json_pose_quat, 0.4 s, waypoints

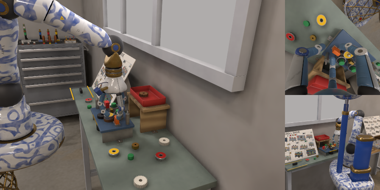R 458 11 124, 1 -2 -100, -52 85 -2, 42, tips 0 -30 147, 25 14 147, -25 15 146. Base. Camera 567 -746 502, -1 93 -37, 100 2 2
{"arm": {"position": [0.458, 0.011, 0.124], "rotation": [0.004, -0.270, 0.963, -0.010], "gripper": 0.042, "thumb": [0.000, -0.030, 0.147], "index": [0.025, 0.014, 0.147], "middle": [-0.025, 0.015, 0.146]}, "base": [0.000, 0.000, 0.000]}

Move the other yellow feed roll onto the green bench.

{"arm": {"position": [0.425, 0.062, 0.123], "rotation": [0.000, -0.557, 0.831, -0.007], "gripper": 0.043, "thumb": [0.000, -0.029, 0.147], "middle": [-0.026, 0.015, 0.147]}}
